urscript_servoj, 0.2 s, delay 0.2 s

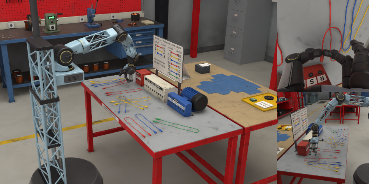R joints -6 76 32 69 -19 37 -61, 799 421 52, -4 34 -94, 1 94 34, 0, tips 0 -13 158, 30 94 176, 0 8 160, -30 95 176. Torso joints 672. Camera -655 -2411 1222, 45 81 -38, 87 -49 0
servoj([-0.1106, 1.3180, 0.5589, 1.1990, -0.3284, 0.6457, -1.0571])
rq_move(255)
set_thumb([0.000, -0.013, 0.158])
set_index([0.030, 0.094, 0.176])
set_middle([0.000, 0.008, 0.160])
set_ring([-0.030, 0.095, 0.176])
set_torso([0.672])

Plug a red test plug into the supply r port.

servoj([-0.1103, 1.3439, 0.5627, 1.1520, -0.3224, 0.6637, -1.0886])
rq_move(254)
set_thumb([0.000, -0.009, 0.156])
set_index([0.030, 0.093, 0.177])
set_middle([0.000, 0.002, 0.156])
set_ring([-0.030, 0.094, 0.177])
